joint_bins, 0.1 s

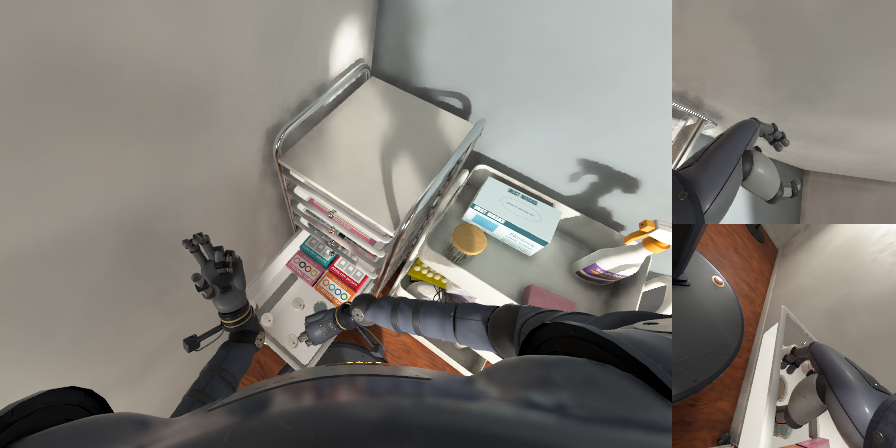R joints 14 18 -78 67 70 -23 -96, 267 22 537, 31 15 -94, -42 91 0, 55, tips 15 12 124, 24 82 125, 6 82 125, -10 40 66, -22 39 60. L joints -18 13 -26 87 25 85 145, 326 200 962, 0 0 100, -98 -21 0, 50, tips 15 -14 124, 24 -79 125, 7 -79 125, -10 -40 66, -21 -39 60. Torso joints 729. Camera 115 -8 1422, 48 -6 -88, -12 -99 0

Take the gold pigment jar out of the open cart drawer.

128 127 128 127 130 128 126 146 128 128 128 128 128 128 128 128 128 128 128 128 128 128 128 128 128 128 128 128 128 128 133 128 128 128 128 128 128 128 128 128 128 128 128 128 128 128 128
